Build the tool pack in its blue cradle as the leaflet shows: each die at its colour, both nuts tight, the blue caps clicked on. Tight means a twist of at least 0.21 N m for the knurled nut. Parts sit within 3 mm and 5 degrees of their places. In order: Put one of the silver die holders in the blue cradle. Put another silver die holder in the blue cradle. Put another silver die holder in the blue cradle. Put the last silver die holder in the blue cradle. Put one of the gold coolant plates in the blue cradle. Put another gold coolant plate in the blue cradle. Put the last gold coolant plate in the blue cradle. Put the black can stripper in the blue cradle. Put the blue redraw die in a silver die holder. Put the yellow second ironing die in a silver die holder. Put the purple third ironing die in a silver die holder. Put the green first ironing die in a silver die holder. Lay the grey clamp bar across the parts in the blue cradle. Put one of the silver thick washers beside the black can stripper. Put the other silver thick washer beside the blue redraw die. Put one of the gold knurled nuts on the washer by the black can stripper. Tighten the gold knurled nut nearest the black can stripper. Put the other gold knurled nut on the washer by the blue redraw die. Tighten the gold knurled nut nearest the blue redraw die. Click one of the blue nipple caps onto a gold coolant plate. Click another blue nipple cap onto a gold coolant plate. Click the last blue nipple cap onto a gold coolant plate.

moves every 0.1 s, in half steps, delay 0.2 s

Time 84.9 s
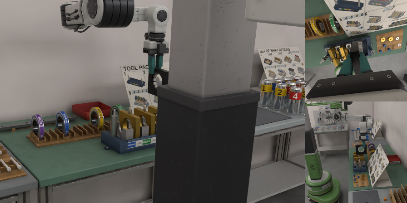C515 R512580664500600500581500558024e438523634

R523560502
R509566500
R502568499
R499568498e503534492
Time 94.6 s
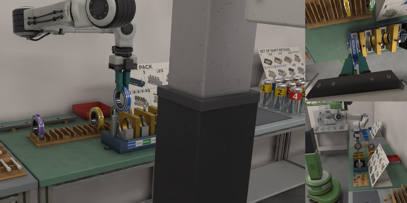C515 R476594622500600500581500559018e397531600

R499544498
R499522498
R500502500
hold
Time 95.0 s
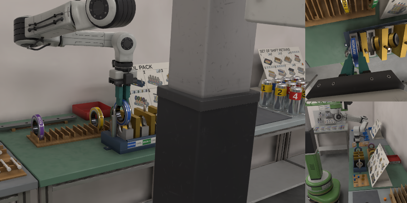C515 R476604622500600500581500559018e397537599

hold
R501506497
R501518497
R499524498
R499524498
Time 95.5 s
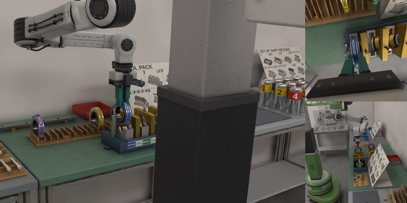C515 R476606622500600500581500559018e398539598

R500526500
R502526499
R500522500
R500518500
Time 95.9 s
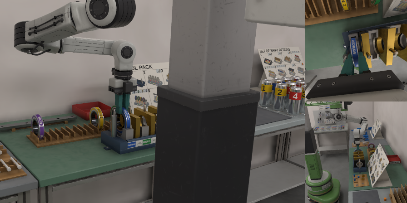C515 R476612622500600500581500559018e398541597

R500514500
R502508499
R502502499
hold
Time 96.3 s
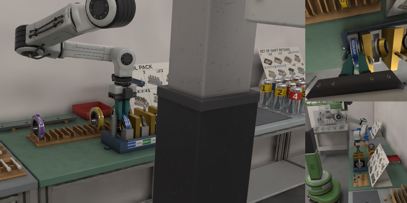C515 R476618622500600500581500559018e399544596

hold
R500494500
hold
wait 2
R500500500500500500510
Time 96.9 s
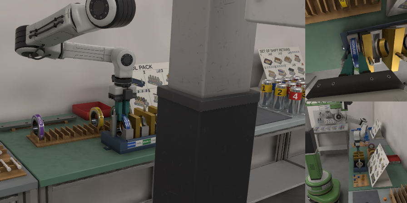C515 R476618622500600500581500559018e399544596

R500500500500500500504
R500488500
R502462499
R498436501
R494410505
R486412517500500500510
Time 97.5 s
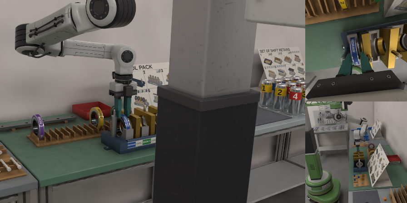C515 R476613622500600500581500559024e399543597

R471436538500502500500
R453466561
R437496582500502500500
R427514595
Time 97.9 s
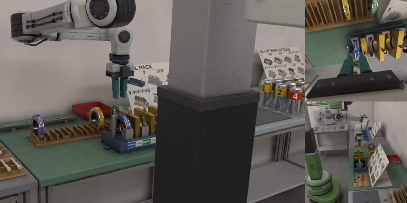C515 R470597630500600500581500558031e395532597

R426518598500502500500
R428520593e503494505
R437520582500502500500e504496509
R451524565e507504510
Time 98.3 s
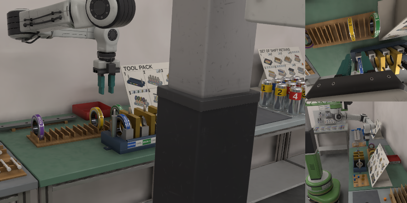C515 R454600651500600499582500557032e394530596

R472534539503502501500
R488534517
R495520504
hold
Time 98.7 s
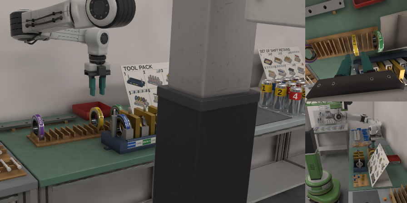C515 R447607660500600500583500556032e395533598

R500500500500500500500
R502500499
R502506499
R501524497
R501540497
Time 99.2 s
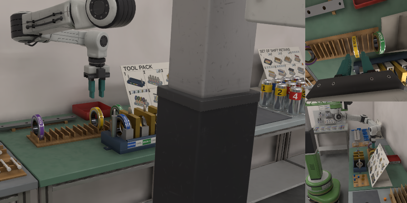C515 R447607661500600500583500556032e396533597

R501548497
R500546500
R500540500
R500532500500500500468
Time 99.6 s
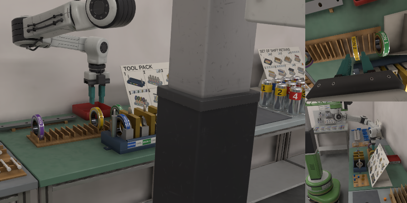C515 R447616660500600500583500556032e397539597

R502526499
R500516500
R500506500
hold
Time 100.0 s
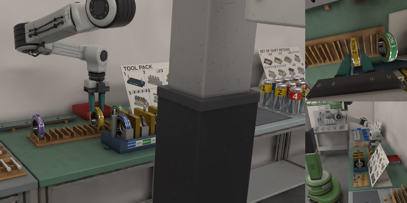C515 R447622660500600500583500556032e398542597

hold
hold
hold
R502472499e493478503
R504442498
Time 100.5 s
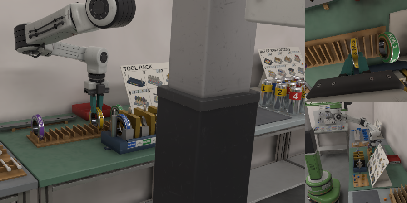C515 R447623660500600500583500556018e398542597

R518412496
R537398489
R565406483
R588424475500498500500e520468539
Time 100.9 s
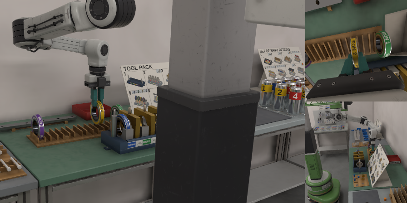C515 R449611659500600500583500556018e396534599

R603440470e531476547
R605446469500498500500e537480551
R606448466e546484556
R604448467500498500500e551482558
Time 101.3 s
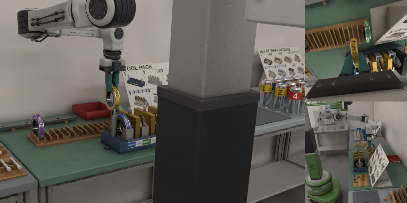C515 R468596654500600500582500557018e403529608

R603448470e558482559
R599454472502498499500e564484556
R585474474e559496546
R567500478e551508534
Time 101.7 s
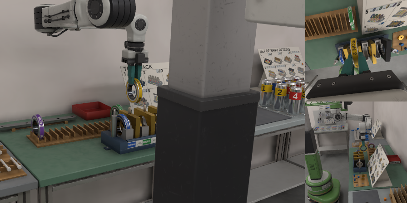C515 R491586647500600500581500558018e415526621

R542528487e535520519
R525550493e521528508
R510560498e511532499
R501560497e504532494
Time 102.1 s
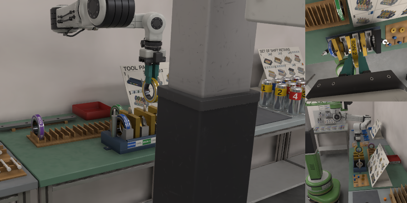C515 R503589643500600500581500559018e423530626

R499552498e501528493
R500542500e504524494
R500522500e503512497
Re499504498
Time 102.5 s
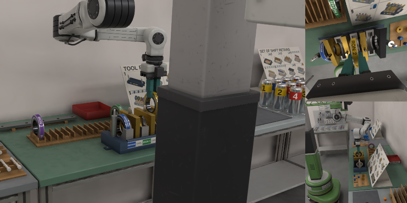C515 R504603643500600500581500559018e424537624

hold
hold
R499506498
R499518498498498501500
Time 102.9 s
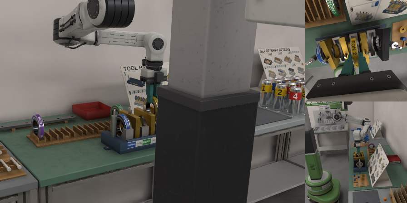C515 R504605643500600500581500559018e424537624

R499524498e504510498
R502524499500500500500e504510498
R502526499e503514497
R500526500e503514497
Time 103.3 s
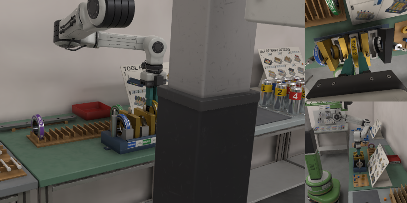C515 R504610643500600500581501559018e425540623

R500522500e504510498
R501518497e503512497
R499514498e501508497
R500510500e502504499
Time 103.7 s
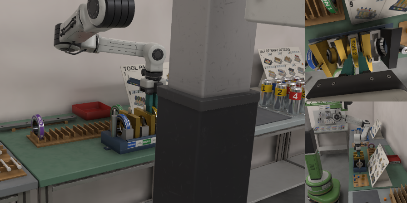C515 R504616643500600500581500559018e426543623

R500502500
hold
hold
R500494500
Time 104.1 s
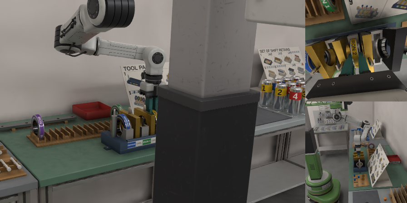C515 R504618643500600500581500559018e426544622

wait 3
R500500500500500500510
R500500500500500500504
R500490500
R502466499
R499434498
R493412499
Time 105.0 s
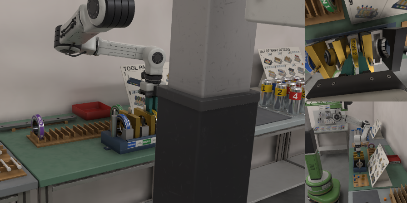C515 R504616643500600500581500559022e426543623

R479412497500500500510
R457430493e458454486
R431456488
R405482485
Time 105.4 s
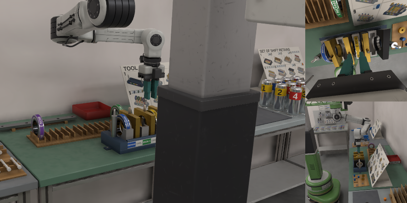C515 R499598642500600500581500559022e419533622

R388500482498502501500
R381506480
R381508480e416482404
R381508480500502500500
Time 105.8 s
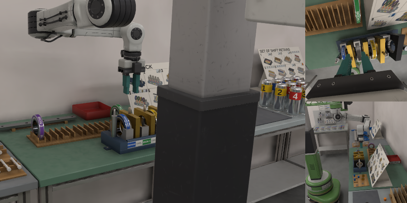C515 R476596639500600500581500558032e401530606

R381508480
R382508480
R381508480
R381506480
